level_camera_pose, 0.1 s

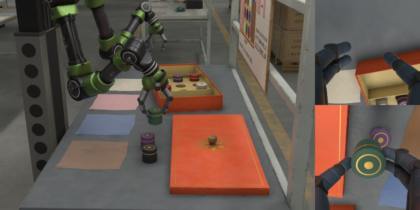R -17 541 1431, 0 100 0, -98 0 -22, 44, tips 0 -30 145, 12 30 147, -12 31 147. L -17 536 2443, 0 100 1, 98 0 -22, 50, tips 0 34 145, 12 -33 147, -12 -33 147. Base. Camera 1480, -1 34 94, 100 2 0
R496635608500600500402500478044t500500500i500500500m500500500 L496634861500600501598500478050t500500500i500500500m500500500 B500500500

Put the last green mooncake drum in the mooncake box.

R502635623500600500406500466029t500515496i500487497m500486497 Li500501500m500501500
